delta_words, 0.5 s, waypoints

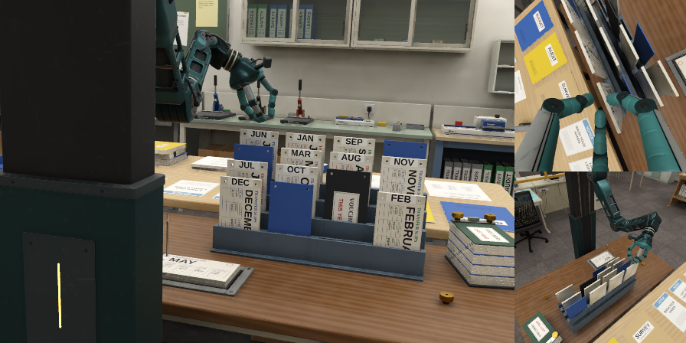R 23 123 1424, 47 88 -5, -85 43 -31, 23, tips 0 -20 152, 18 10 152, -17 10 152. Base. Camera 461, 1 19 98, 100 -4 0

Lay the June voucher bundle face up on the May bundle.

R right 5 down 45 away 4 tipaway 1 cw 1 open 1t500500500i500499500m500500500 B500500500
